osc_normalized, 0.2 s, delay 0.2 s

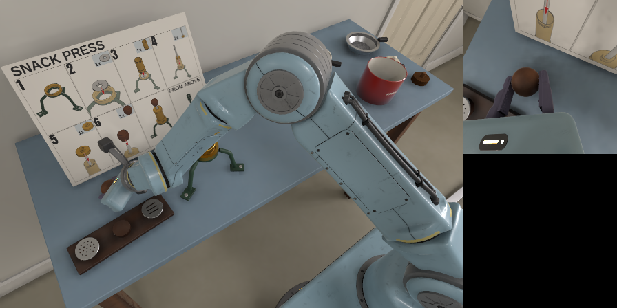R 620 367 33, 60 42 -68, 58 -82 0, 40. Camera 171 380 678, 46 -37 -81, -58 -82 5

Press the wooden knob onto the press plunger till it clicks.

[-0.114, -0.132, 0.184, 0.003, -0.002, -0.014, 0.16]
